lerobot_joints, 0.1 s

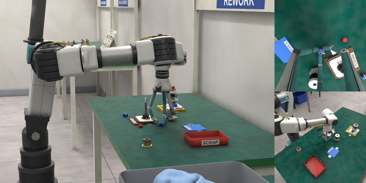R joints 104 13 -104 80 -82 79 126, 554 76 16, 0 0 -100, -51 86 0, 18, tips 0 -11 200, 15 8 200, -16 9 201. Torso joints 249. Camera -47 -1779 533, 25 95 -19, 97 -26 0
{"j1.pos": 104.3, "j2.pos": 12.6, "j3.pos": -104.1, "j4.pos": 80.4, "j5.pos": -81.5, "j6.pos": 78.9, "j7.pos": 125.6, "grip.pos": 10, "thumb_x.pos": 0.0, "thumb_y.pos": -10.7, "thumb_z.pos": 199.6, "index_x.pos": 15.1, "index_y.pos": 8.0, "index_z.pos": 200.0, "middle_x.pos": -16.4, "middle_y.pos": 8.8, "middle_z.pos": 200.6, "t1.pos": 249.4}

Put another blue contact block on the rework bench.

{"j1.pos": 104.3, "j2.pos": 12.6, "j3.pos": -104.1, "j4.pos": 80.4, "j5.pos": -81.5, "j6.pos": 78.8, "j7.pos": 125.7, "grip.pos": 2, "thumb_x.pos": 0.0, "thumb_y.pos": -10.9, "thumb_z.pos": 199.6, "index_x.pos": 11.8, "index_y.pos": 7.6, "index_z.pos": 198.8, "middle_x.pos": -13.0, "middle_y.pos": 8.4, "middle_z.pos": 199.6, "t1.pos": 249.4}
